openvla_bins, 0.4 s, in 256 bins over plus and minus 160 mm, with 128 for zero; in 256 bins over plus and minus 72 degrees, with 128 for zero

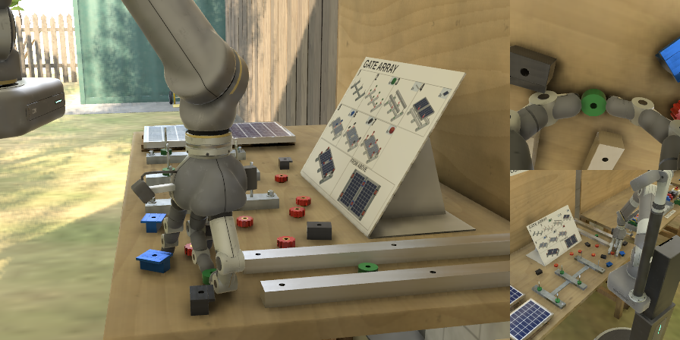R -58 148 807, 0 97 25, -40 -23 89, 25, tips 0 -27 158, 30 116 164, 0 21 160, -30 115 164. Base. Camera 348, -1 -97 -25

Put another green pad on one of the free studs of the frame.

120 80 142 128 128 128 17 128 128 128 128 124 131 128 128 128 128 127 129 128 128 128
